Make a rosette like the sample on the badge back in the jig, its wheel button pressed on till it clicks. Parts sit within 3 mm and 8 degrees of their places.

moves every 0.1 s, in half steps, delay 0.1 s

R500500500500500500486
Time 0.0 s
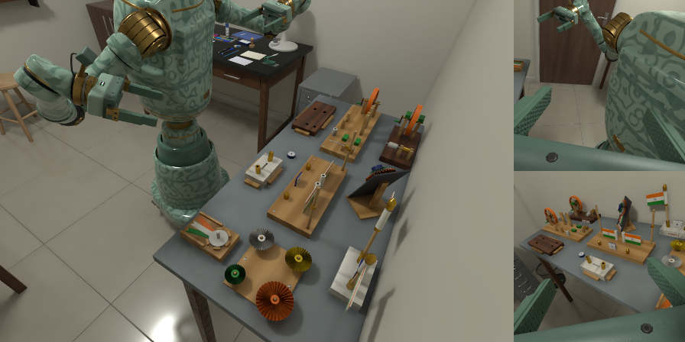C543 R448582385592535516518498402110e364608422 L500565506426525438435497576110e519591598

R504500495501504503500
R512502485500510504500
R524508471503518508500
R538514457504526512500
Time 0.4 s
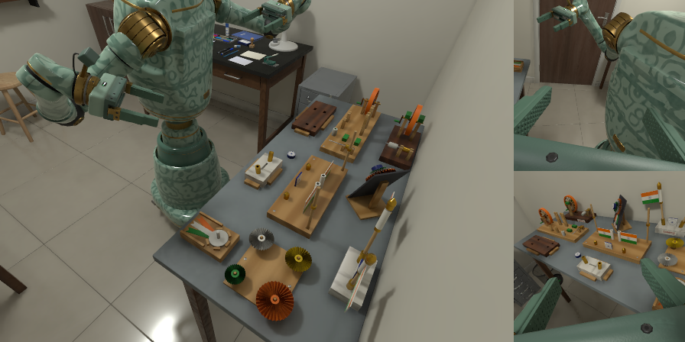C543 R451583382592538510511500401096e365607420 L500565506426525438435497576110e519591598

R545516447505532515500
R547516446507536516500
R545516445507536516500
R545516445504536517500
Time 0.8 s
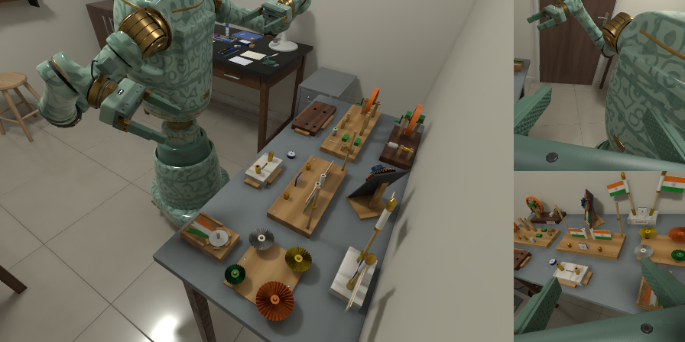C543 R462587369586549489484505401096e367603413 L500565506426525438435497576110e519591598

R545516445504536517500
R545516445504536517500
R544518442506538517500
R544516444506538517500
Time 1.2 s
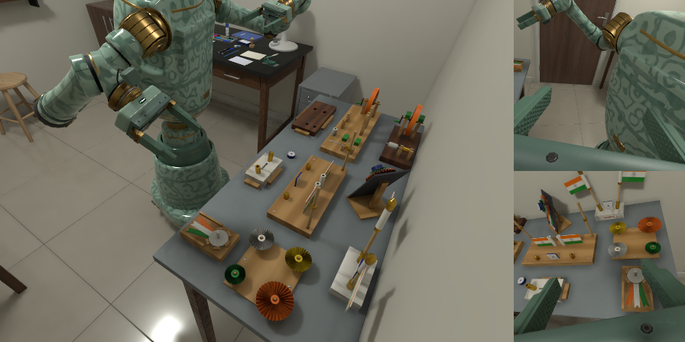C543 R470591359576559472462505408096e373595402 L500565506426525438435497576110e519591598

R543516446504536517500
R543516446505536515500
R541516445505536515500
R540516447504536517500
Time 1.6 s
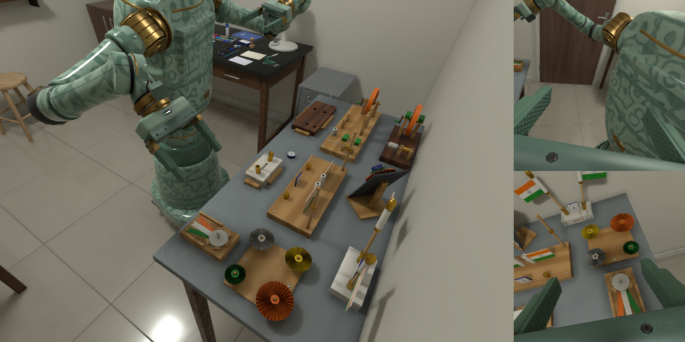C543 R479594348560568458440504420096e383584390 L500565506426525438435497576110e519591598

R535512456505530515500
R525508469503522510500
R511504483502514505500 L497498501
hold
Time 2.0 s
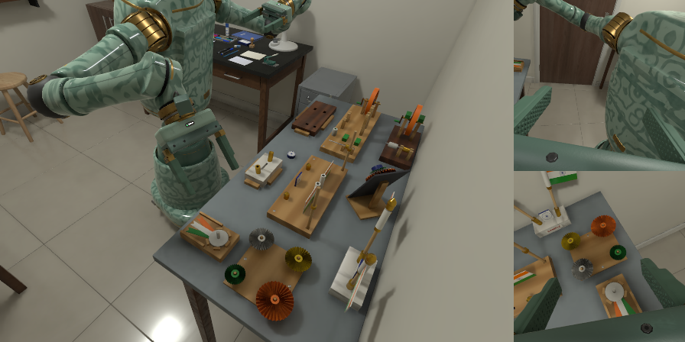C543 R485596340546574451427500432096e392576384 L500565506426525438435496576110e519591598

R500498500499502502500
hold
hold
R498506499e502512501 L500504500
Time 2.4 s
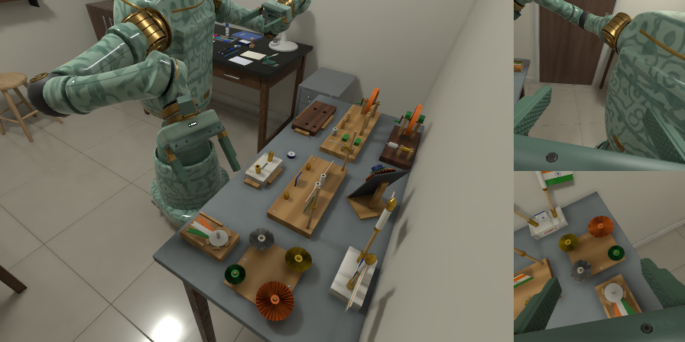C543 R485596340545574450427500432096e392575383 L500565506426525438435497576110e519591598

R500518500e506532502 L502516501e504520500
R503534499e510554502 L503534499e509538499
R503546499e512568503 L503546499e511550500
R500556500e509574504 L502556501499500502500e510556502
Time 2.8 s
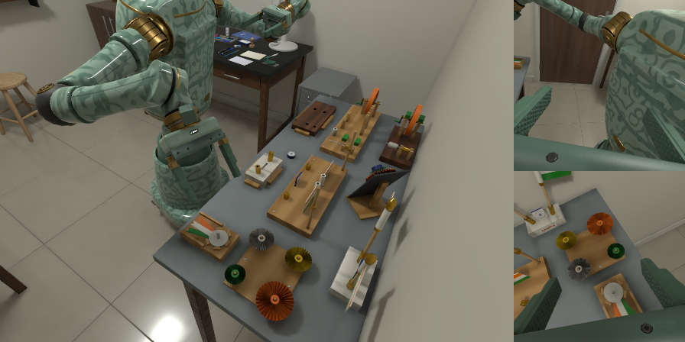C543 R486603340545574450426499432096e394585384 L500572506426525438435496576110e520598598

R500556500500500500500e509572506 L500556500e510558502
R500548500e509564504 L500546500e512554498
R500540500e509558504 L499538502e514548497
R499538502e507556503 L497540501e514548497
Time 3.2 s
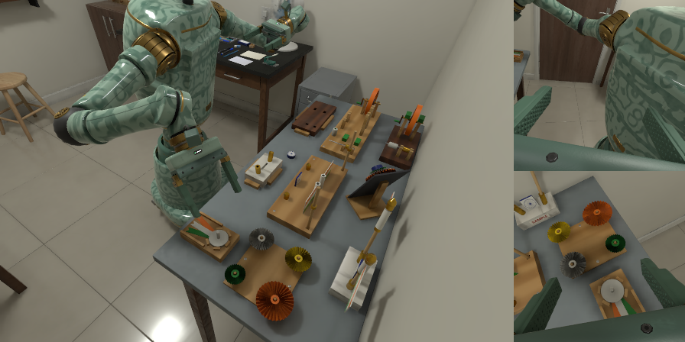C543 R486615340545574451426499432096e396599385 L501584506426524438435496576110e523610598

R499540502e507558503 L497542501e514550497
R498542499e507560505 L498544499e514550497
R498538499e507558505 L497538501e516546498
R497528501e507552503 L495528502501500498500e519542495
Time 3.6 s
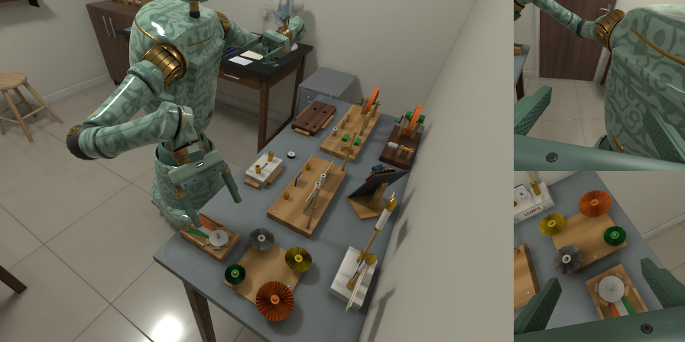C543 R486624340545574451427499432096e397611386 L500592506426524438435496576110e526620598

R497512501501500498500e506536500 L495514502e516526493
R497500501 L496502500
hold
hold
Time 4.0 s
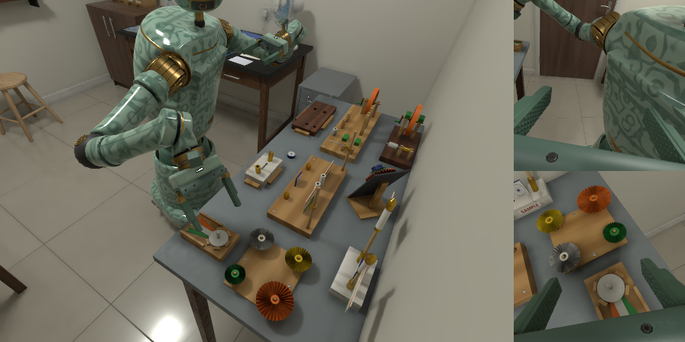C543 R485624340546574451427500432096e398616386 L499593506426525438435497576110e528623597

hold
hold
Re494490500
Re487480499
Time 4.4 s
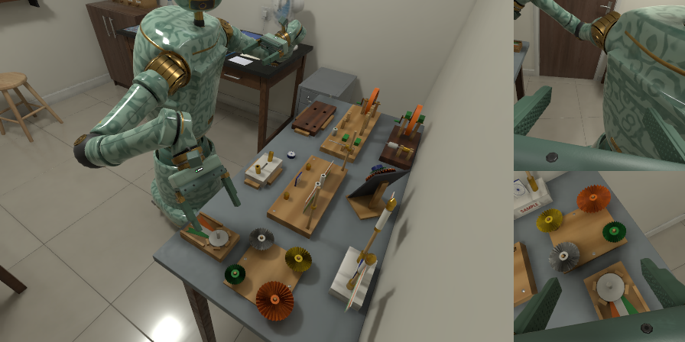C543 R485624340546574451427500432096e398615386 L500593506426525438435497576110e528623597

Re488470497
Re488468497
Re486466499
hold
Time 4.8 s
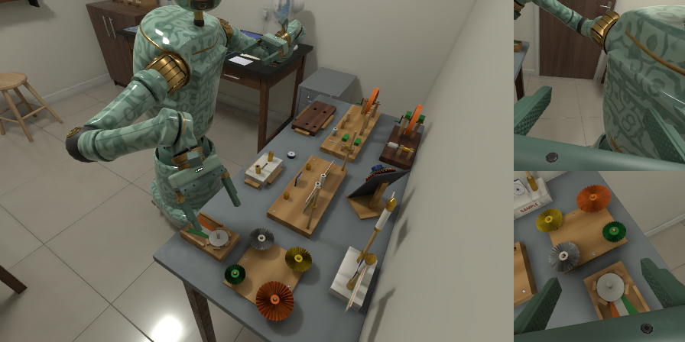C543 R485624340546574451426500432096e395609386 L500593506426525438435496576110e528623597

Re494484500
hold
hold
hold
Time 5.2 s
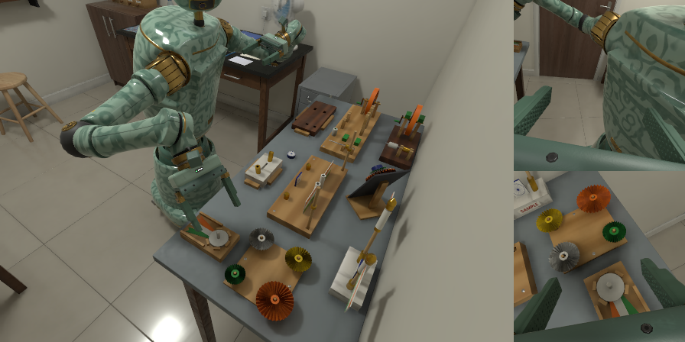C543 R485624340546574451427500432096e394607386 L500593506426525438435497576110e528623597

R505502493
R512504485
R524508471
R537510455
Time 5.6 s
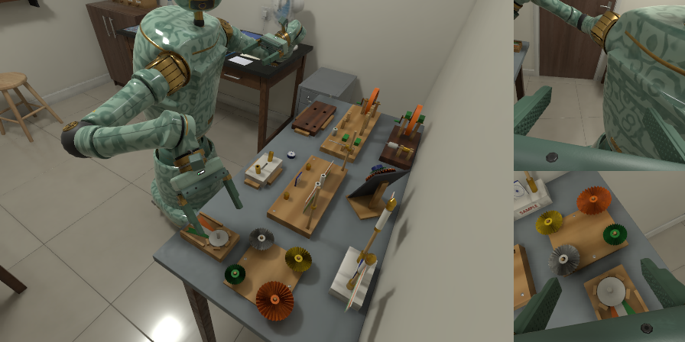C543 R488625337546574451427500432096e396605384 L500593506426525438435497576110e528623597

R550514440
R557518432
R562520426
R564518424
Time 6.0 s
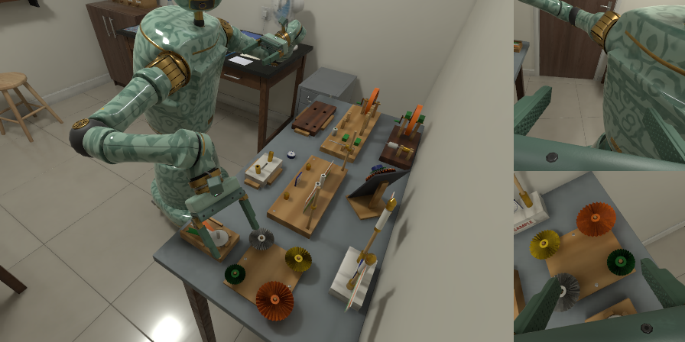C543 R500629323545574451427500432096e409599378 L500593506426525438435497576110e528623597

R564518426
R561518427
R554516435
R545512447
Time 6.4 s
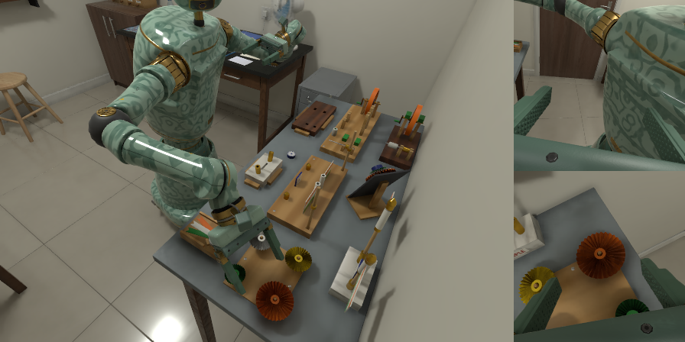C543 R512633308546574451427500432096e427588375 L500593506426525438435496576110e528623597

R530508462
R518504477
R508500490
R503498497
